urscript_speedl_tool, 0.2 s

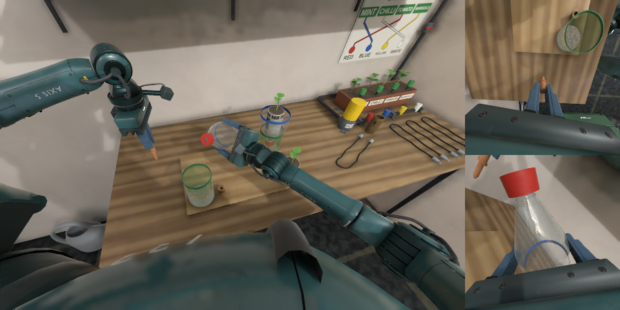R -35 399 446, -72 9 69, 31 -85 43, 85. L -233 353 363, 0 100 0, 11 0 -99, 12. Base. Head 14 48. Camera 1325, 0 75 67, 100 0 0

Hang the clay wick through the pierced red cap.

speedl(in_tool([0.134, 0.038, -0.008, -0.09, 0.47, -1.50]), a=5) # right
rq_move(64) # right
speedl(in_tool([0.000, 0.000, 0.000, 0.00, 0.00, 0.00]), a=5) # left
rq_move(233) # left
set_base([0.000, 0.000, 0.00])
set_head([0.00, 0.00])
